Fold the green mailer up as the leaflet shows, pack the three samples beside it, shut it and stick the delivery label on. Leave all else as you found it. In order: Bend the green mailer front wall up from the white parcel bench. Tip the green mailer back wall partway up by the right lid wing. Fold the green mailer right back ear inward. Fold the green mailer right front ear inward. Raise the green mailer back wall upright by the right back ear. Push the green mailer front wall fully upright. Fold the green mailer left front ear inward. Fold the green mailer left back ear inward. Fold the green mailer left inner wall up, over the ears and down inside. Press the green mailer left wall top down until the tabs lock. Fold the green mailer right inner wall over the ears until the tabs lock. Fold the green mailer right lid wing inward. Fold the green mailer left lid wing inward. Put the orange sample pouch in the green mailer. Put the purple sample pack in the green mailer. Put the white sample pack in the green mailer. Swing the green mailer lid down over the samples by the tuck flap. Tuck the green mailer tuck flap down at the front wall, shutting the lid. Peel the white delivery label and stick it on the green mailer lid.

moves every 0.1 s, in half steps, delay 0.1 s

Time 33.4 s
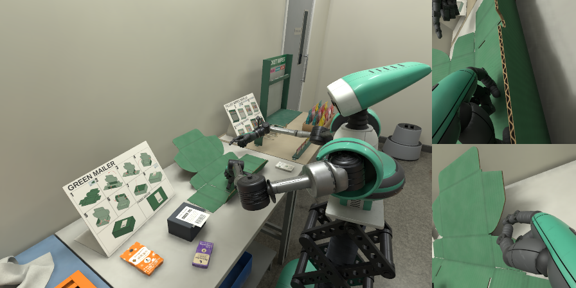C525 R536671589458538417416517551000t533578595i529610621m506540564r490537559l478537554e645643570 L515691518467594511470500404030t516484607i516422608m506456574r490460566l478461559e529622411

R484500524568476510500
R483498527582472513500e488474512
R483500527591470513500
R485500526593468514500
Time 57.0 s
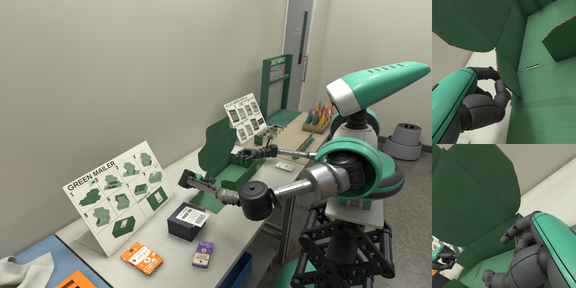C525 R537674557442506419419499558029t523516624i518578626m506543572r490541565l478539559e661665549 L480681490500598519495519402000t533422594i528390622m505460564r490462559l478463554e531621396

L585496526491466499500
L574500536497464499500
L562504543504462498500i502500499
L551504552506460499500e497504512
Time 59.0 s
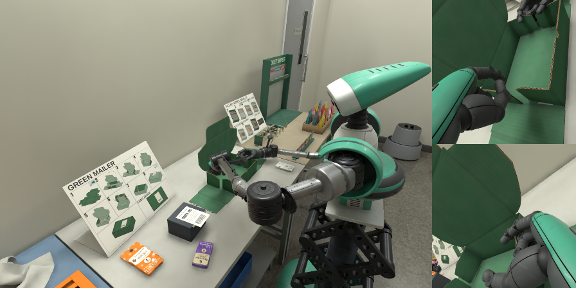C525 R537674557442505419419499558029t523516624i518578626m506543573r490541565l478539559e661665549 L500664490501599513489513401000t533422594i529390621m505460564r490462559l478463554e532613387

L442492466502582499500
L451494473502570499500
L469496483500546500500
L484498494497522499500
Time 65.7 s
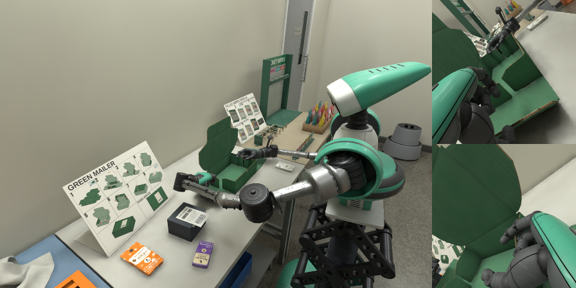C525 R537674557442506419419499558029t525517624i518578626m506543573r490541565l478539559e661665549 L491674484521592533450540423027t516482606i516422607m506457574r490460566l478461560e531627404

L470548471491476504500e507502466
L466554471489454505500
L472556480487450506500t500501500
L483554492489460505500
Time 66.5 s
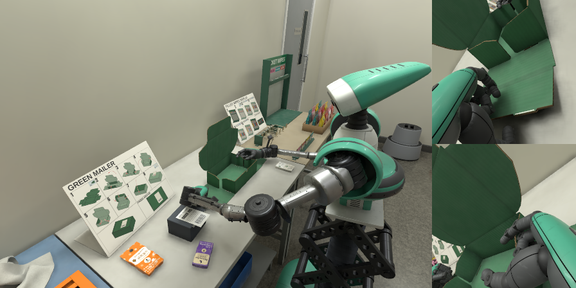C525 R537674557442505419419499558029t525517624i518578626m506543573r490541565l478539559e661665549 L484689477506596527478528407029t516483607i516422607m506457574r490460566l478461560e534629392

L498502505
L509502522502500499500
L524500540504500498500
L530492550507500497500
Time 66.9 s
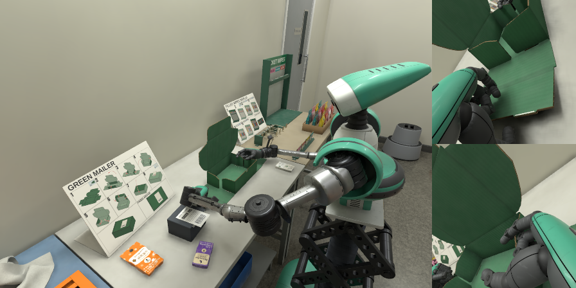C525 R537674557442506419419499558029t525517624i518578626m506543573r490541565l478539559e661665549 L485689480506596528478529407029t516484607i516422607m506457574r490460566l478461560e534630392

L529482548512500497500e500500500
L519456535518500497500
L514434522522500495500t501500500
L513426520521500493500
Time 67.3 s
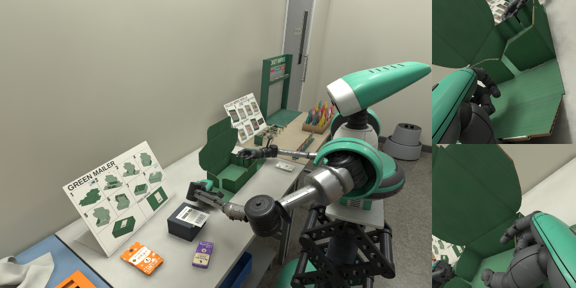C525 R537674557442506419419499558029t525517624i518578626m506543573r490541565l478539559e661665549 L491680488508591540479540411030t515484607i516422607m506457574r490460566l478461560e535629390

L516426526517500495500
L519428535512500497500
L524434542507500497500e493480499
L530442550t501500500e490478507
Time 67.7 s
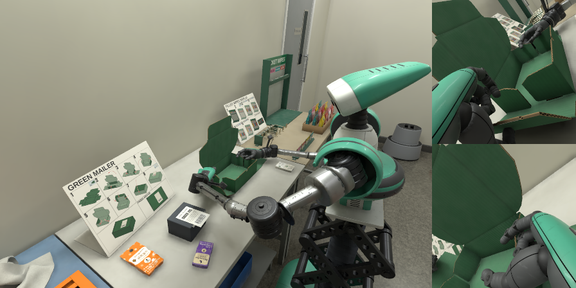C525 R538674557442506419419499558029t525516624i518578626m506543573r490541565l478539559e661665549 L495665495511587548480549415030t516484607i516422607m506457574r490460566l478461560e534627389

L535450557e488482514
L538460564e490488522
L542470567t502498499e490490526
L543482571r500501499e488492533
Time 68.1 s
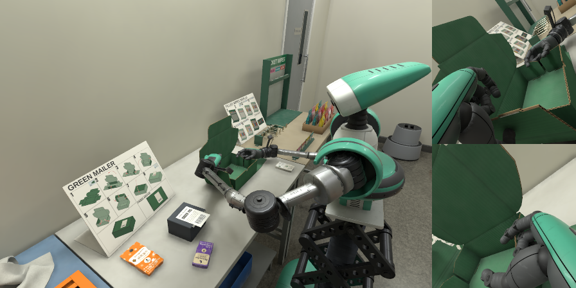C525 R537674557442506419419499558029t525516624i518578626m506543573r490541565l478539559e661665549 L504656507511587548480549416032t515486608i516422607m506457574r490459567l478461560e532623393

L544492572r500501498e490498537
L544508572t503496498e491502541
L542526571497498499500
L531540556492498501500
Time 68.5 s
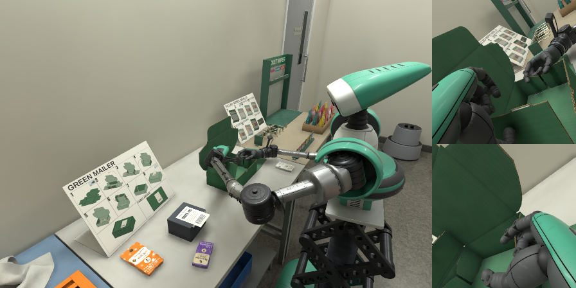C525 R537674557442506419419499558029t525516624i518578626m506543573r490541565l478539559e661665549 L513656521511587548480549415028t517483606i516422607m506457574r490460566l478461560e530623402

L517540534490500502500t500499499
L490504491496500502500
L463466449502500499500t499501500
L440462415504500498500e508490438
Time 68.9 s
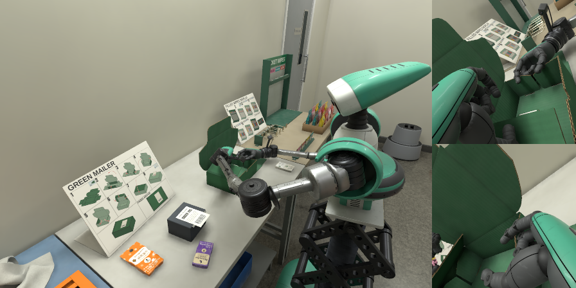C525 R537674557442505419419499558029t525516624i518578626m506543573r490541565l478539559e661665549 L512657520510589545479546414027t517481606i516422607m506457574r490460566l478461560e530622401

L430482404502500499500t499502500e512492436
L426498399t500502500r500500501e514496442
L426506399t500502500e515498450
L428512398e515500459
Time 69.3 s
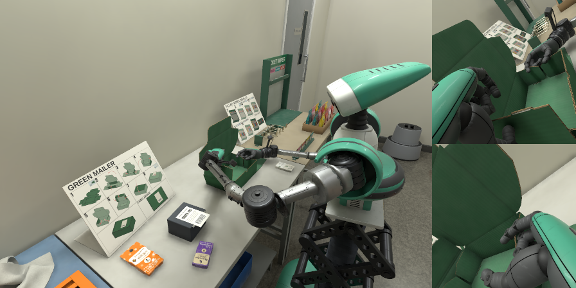C525 R537674557442506419419499558029t525517624i518578626m506543573r490541565l478539559e661665549 L498655499510588546480547414029t516483607i516422607m506457574r490460566l478461560e533621389

L430516402e513500468
L437518414e510500478
L449514433
L471510462
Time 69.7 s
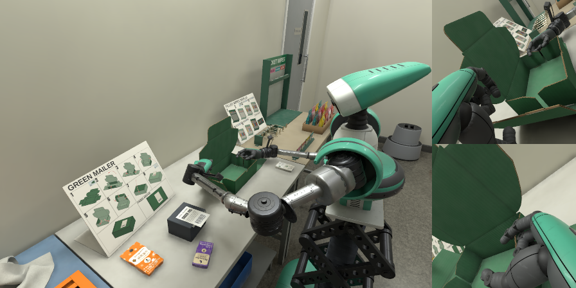C525 R537674557442506419419499558029t525517624i518578626m506543573r490541565l478539559e661665549 L487657482510588546480547414029t516484607i516422607m506457574r490460566l478461560e535621384

hold
hold
L497502503500500500500
hold
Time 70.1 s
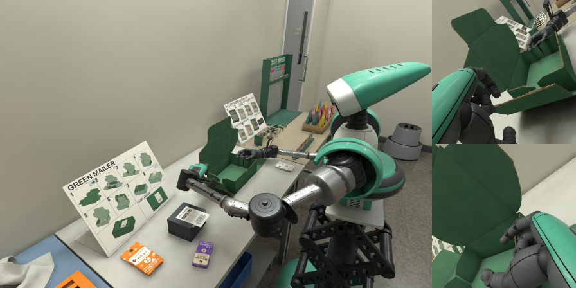C525 R537674557442506419419499558029t525517624i518578626m506543573r490541565l478539559e661665549 L485658479510588546479547414029t516484607i516422607m506457574r490460566l478461560e535622384

hold
hold
Lt500502504i500497506m500500504
Lt503509512i501488514m499495522r500502511l501501504
Lt500518516i502479516m498472544r498492537l501499526
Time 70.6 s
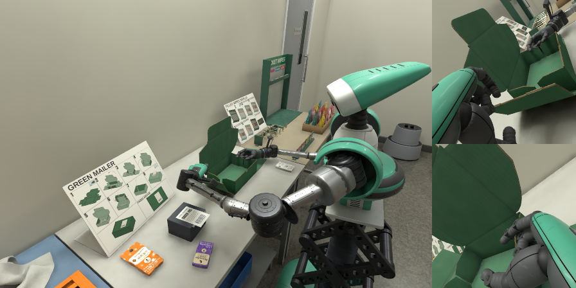C525 R537674557442506419419499558029t525517624i518578626m506543573r490541565l478539559e661665549 L485658479510588546480547414032t516485609i516420611m506457577r490460567l479461560e535622384

Lt498524512i504477510m498448544r497461554l497476546
Lt499518505i505486503m499448527r495435542l492441539
Lt499510500m500467509r499449519l491440517
L497502503t499504499m500482500r501473501l497464498
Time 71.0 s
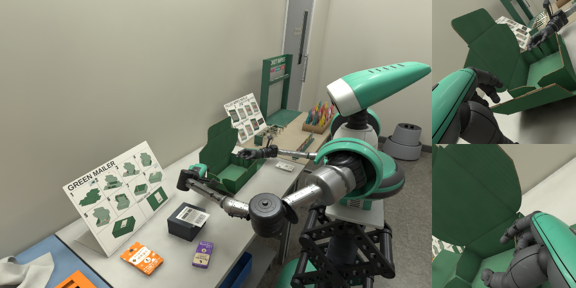C525 R537674557442506419419499558029t525517624i518578626m506543573r490541565l478539559e661665549 L485658479510588546479547414095t516510624i520394624m504406626r486414624l473422611e535622384

Lr501487498l501487495
Lm500495499l501492496
L496504500502500499500t500496501i500507501m500506500r500502499l500506502
L494506492506498498500t500490501i500513501m500512500r500511499l500508504
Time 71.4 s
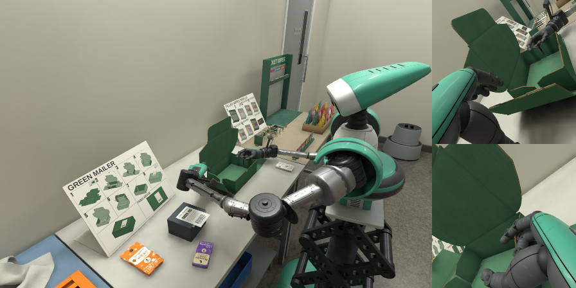C525 R537674557442506419419499558029t525517624i518578626m506543573r490541565l478539559e661665549 L485658478510588547479548415096t515511623i521397625m504395625r487395622l472399604e535622384

L495512483509496496500t500488501i500514500m500512500l500510504
L496520476515494496500t500487500i500511500m500512500r500510499l500508501
L498532479515494496500t500488500i500512500m500512500r500512500l500505501
L499548492510496498500t500488500i500506500m500512500r500513500l500503500e515536496
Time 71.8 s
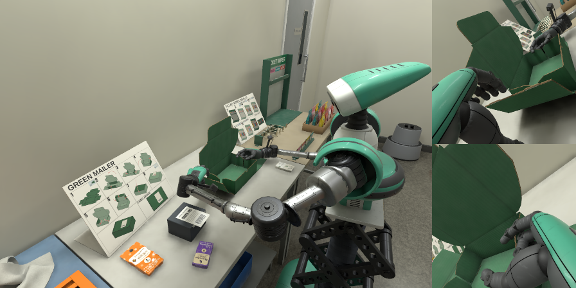C525 R537674557442506419419499558029t525517624i518578626m506543573r490541565l478539559e661665549 L484662474510583555484556419068t515496624i521414625m504412625r487411621l473414609e538625380

L504556509t500494500i500505500m500505500r500506500l500504500e509542511
L509558520t500496500i500504500m500505500r500505500e507538517
L511552526500500500500t500501500i500501500m500501500
L514544529t500491500i500505500m500503500
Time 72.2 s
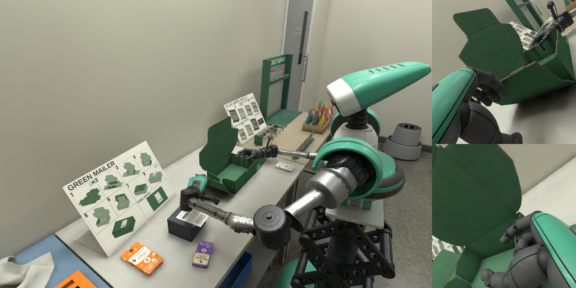C525 R537674557442506419419499558029t525517624i518578626m506543573r490541565l478539559e661665549 L486673477510582556484557420055t515489624i521419625m504419625r487419621l473418609e539632383

L515534530t500499500i500501500
L514522527t500494500i500504500m500502500
L514508527500502500500t500501500i500499500m500501500
L516486532500508500500
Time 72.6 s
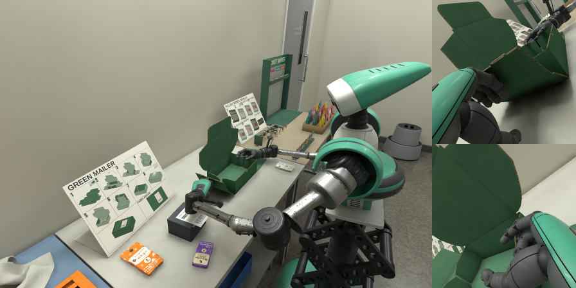C525 R537674557442506419419499558029t525517624i518578626m506543573r490541565l478539559e661665549 L489678481510582556484557420048t515485624i521422625m504421625r487420622l473418609e540635385

L519468544500514500500m500499500
L524464555500520500500m500499500
L526470561499524498500e478492551
L528476564500526500500e477492558
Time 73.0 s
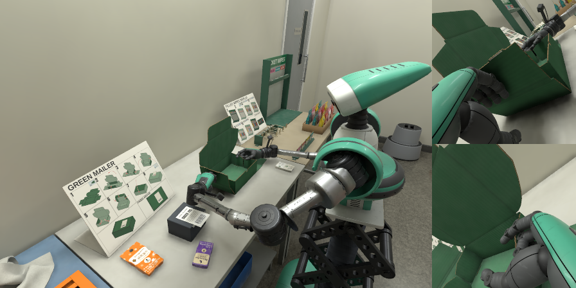C525 R537674557442506419419499558029t525517624i518578626m506543573r490541565l478539559e661665549 L495671492518582555473558423050t515486624i521421625m504421625r487420622l473418609e536634392

L528484566498526501500e480494565
L531492567498526501500e486498574
L531496567500524500500e490498574
L530504565500520500500
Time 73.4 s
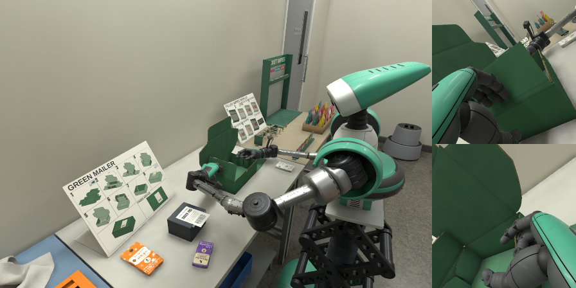C525 R537674557442506419419499558029t525517624i518578626m506543573r490541565l478539559e661665549 L501668503527582551461557428048t515486624i521424625m504420625r487420622l473418609e533633407

L527516558493514503500i500495500
L520530541477506512500
L511538526466500521500i500499500
L510542518461500526500i500501500
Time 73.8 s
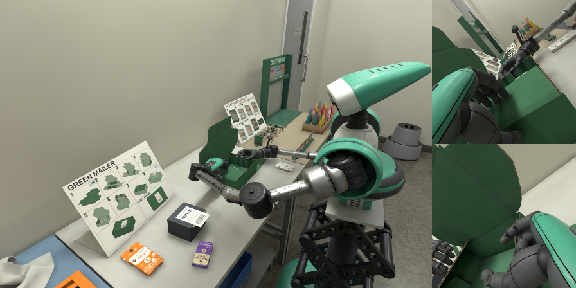C525 R537674557442506419419499558029t525517624i518578626m506543573r490541565l478539559e661665549 L507672513524590537451544425053t515488624i521419625m504421625r487420622l473418609e532631415

L506538515468500522500t500498500i500501500r500501500
L503524512481500512500t500491499i500503500m500502500r500505500l500505500
L501512506i500503500
hold
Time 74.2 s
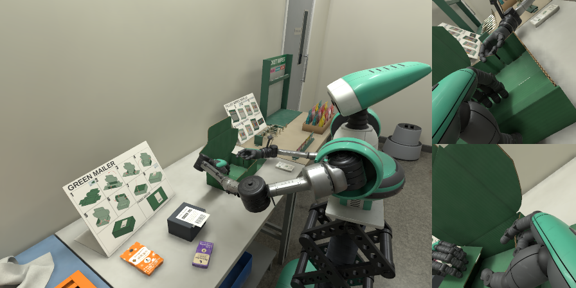C525 R537674557442505419419499558029t526517624i518578626m506543573r490541565l478539559e661665549 L507676514514596523447528420054t515489624i521421625m504420625r487423622l473421610e531628417

hold
Lm500503500
L499510503496500502500
L495524493483506512500e494482511
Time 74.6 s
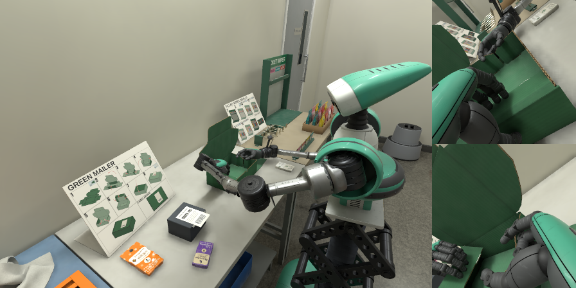C525 R537674557442506419419499558029t526517624i518578626m506543573r490541565l478539559e661665549 L507676513514596523447527420053t515488624i521421625m504420625r487425622l473423609e531628417

L490536487471510519500
L487534486471510519500t501493500i500504500m500504499r500502500l500502500
L489524490480506513500t500495500i500505500m500503500r500503500l500503500
L491512493490502507500t500496500m500503500r500504500l500503500
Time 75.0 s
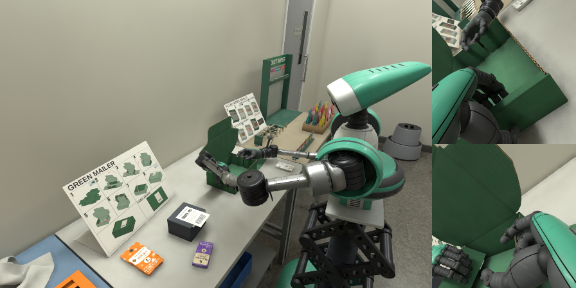C525 R537674557442505419419499558029t526516624i518578626m506543573r490541565l478539559e661665549 L505681510503600505440506420040t516479624i521424625m504424625r487426622l473425609e530624422

Lt500496500i500504500m500503500r500504500l500503500
L496504500498500501500t500497500i500504500m500503500r500503500l500503500
Lt500496500i500505500m500503500r500503500l500503500
Lt500494499i500506499m500504500r500503500l500503500
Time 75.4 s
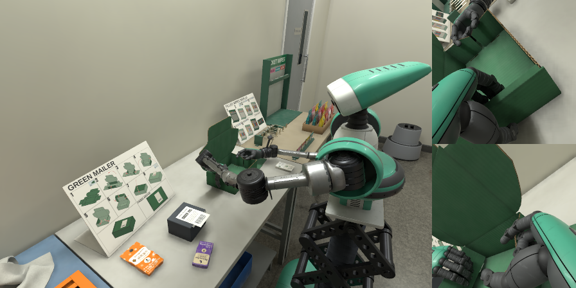C525 R537674557442505419419499558029t526516624i518578626m506543573r490541565l478539559e661665549 L505682509502600503440503420033t516475624i521427625m504427625r487430622l473428609e530623422

R497502503500500500500 Lt500493499i500507499m500504500r500504500l500503500
Lt500493499i500507499m500505500r500504500l500503500
Lt500493498i500507499m500504499r500503500l500503500
Lt500492498i500507499m500505499r500503500l500503500
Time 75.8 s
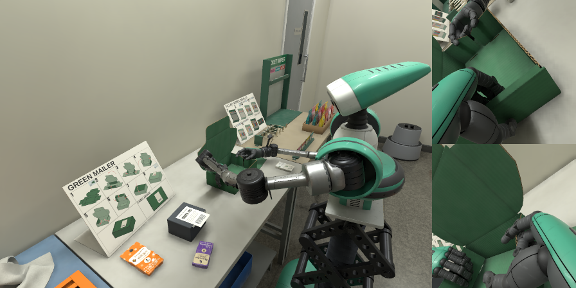C525 R537673557442506419419499558033t521514624i517580626m506543573r490541565l478539559e661664550 L505682509502600503440503420021t516468623i521432625m504432625r487434622l473432610e530624421

Lt500491498i500508499m500504499r500503500l500503500
Lt501491498
R500514500 Lt501490497i499508498m500504499r500503500l500503500
R503526497497500499500 L502500504t501488496i499508498m500504499r500503500l500503500
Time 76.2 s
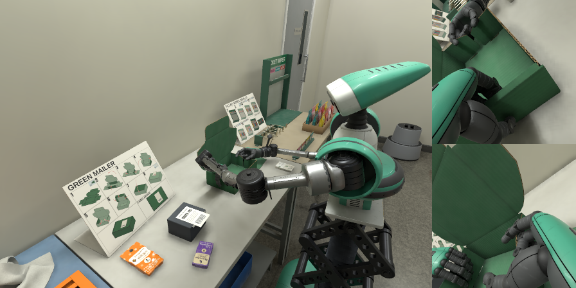C525 R537673557442506419419499558033t521514624i517581626m506543573r490541565l478539559e661665550 L504682509502600503440503420015t516466622i521436625m504436624r487437622l472435610e530623421

R507538495 L503500503t501487496i500508498m500504500
R507538497497500499500 Lt501486495i500507498r500502500
R504534498 Lt502485495i500507498m500503500r500502500l500502500
Lt503484494i500507498m500504499r500502500l500502500
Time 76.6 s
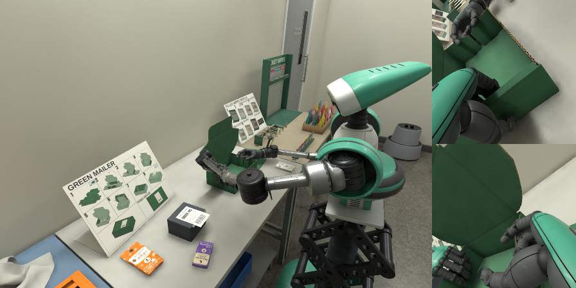C525 R538674557442505419419499558029t527517624i518579626m506543573r490541565l478539559e661665548 L504682508501600503440503420008t515463622i521440624m504440624r487440622l472438610e530623421

Lt503483494i500507498r500502500l500502500
Lt503481493i500507498m500503499r500502500l500502500
Lt503480492i499508497m500503499r500502500l500502500
Lt503479491i499509497m500504499r500502500l500502500
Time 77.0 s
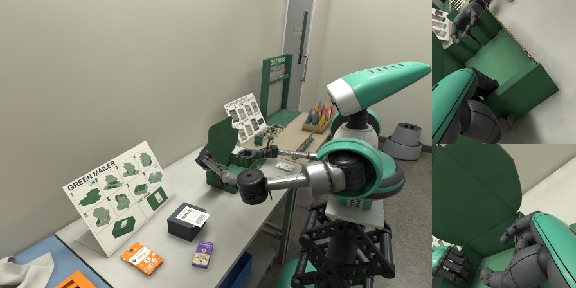C525 R537674557442505419419499558029t527517624i518579626m506543573r490541565l478539559e661665549 L504682508501600503440503420004t515462622i521442624m504442624r487443622l472441610e530623421

Lt503478491i499510497m501505499r500502500l500502500
Lt504477490i500511497
Lt504475489i500511496m501505498
Lt504474488i500512495r501505498
Lt504473487i499512495m500506497
R502526499 L504502509i499513495
R502506499 L503510507496500502500t504474488i499512496
R502480499 L502516506491500504500t503478490i499509496m500504498r500503499
